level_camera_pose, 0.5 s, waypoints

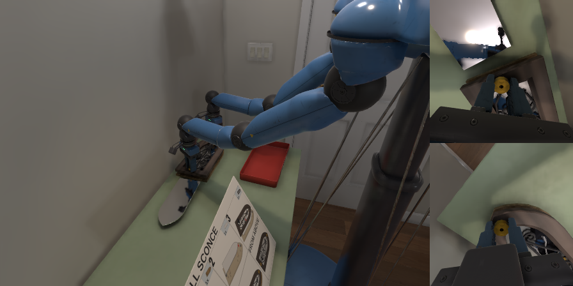R -30 704 1214, 0 100 0, 58 0 -81, 26. L -136 705 939, 0 100 0, -58 0 82, 26. Base. Camera 766, -2 53 85, 100 4 0
R492676553500600500558500419026 L466676485500600500442500582026 B500500500

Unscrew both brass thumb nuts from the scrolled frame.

R492676553500600500599500514020 L466676485499600500401499486020
